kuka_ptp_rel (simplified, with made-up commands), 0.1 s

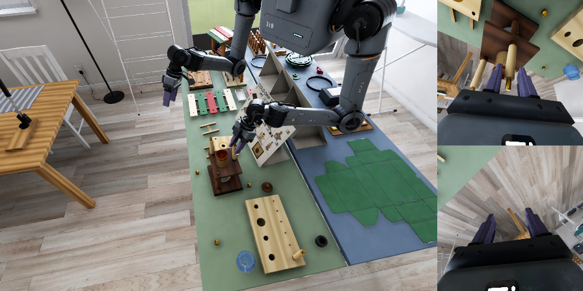R joints 5 2 1 118 6 -98 48, 507 -268 372, 42 -2 -91, 74 58 33, 64. L joints -2 19 -35 116 -19 -79 47, 405 78 256, 42 -10 -90, 20 98 -1, 34. Torso joints 787. Base. Camera 801 475 974, -38 -50 -78, -77 64 -3

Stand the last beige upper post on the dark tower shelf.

; hold
